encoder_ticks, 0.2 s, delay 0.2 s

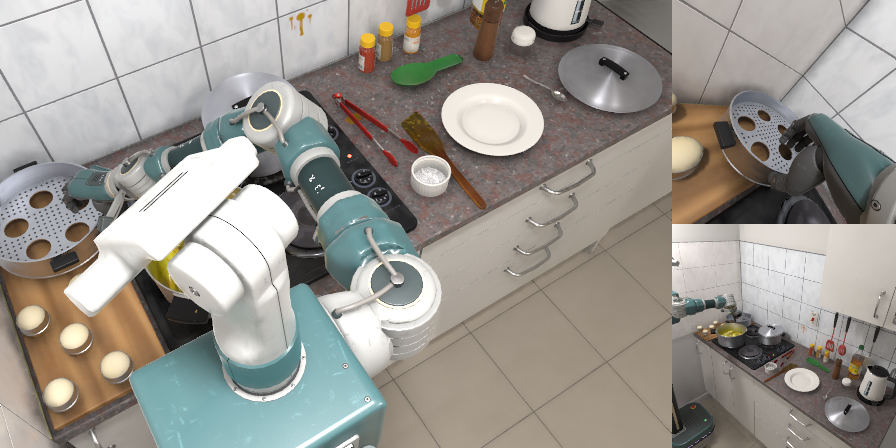R joints 89 10 -128 67 20 -10 93, 690 104 103, 23 20 -95, 73 61 31, 47, tips 15 16 124, 21 77 126, 4 78 125, -12 79 122, -28 80 110. Torso joints 882. Base. Camera -178 56 1084, 49 -30 -82, -52 -85 -1
3060,2160,594,2811,2279,1929,3101,47,15,16,124,21,77,126,4,78,125,-12,79,122,-28,80,110,882,0,0,2048

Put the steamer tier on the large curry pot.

2999,2153,628,2767,2247,1932,3083,47,15,16,124,21,78,126,4,78,125,-12,79,122,-28,80,110,881,0,0,2048
